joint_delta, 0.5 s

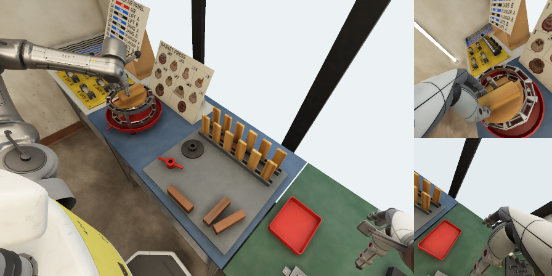R joints 69 95 -53 112 -96 67 -141, 558 -359 305, 0 0 -100, 100 0 0, 104, tips 9 -10 133, 25 112 135, 7 113 135, -11 113 131. L joints 65 107 -74 125 76 -91 135, 468 583 222, 7 -14 -99, 12 -98 15, 23, tips 16 -32 134, 26 -70 135, 7 -72 135, -11 -47 60. Torso joints 747. Base. Camera 211 -175 782, 47 44 -77, 71 -70 3

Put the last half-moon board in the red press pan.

L484500492487476533513485t499470488i497517494m499516494r500501500 B500500500
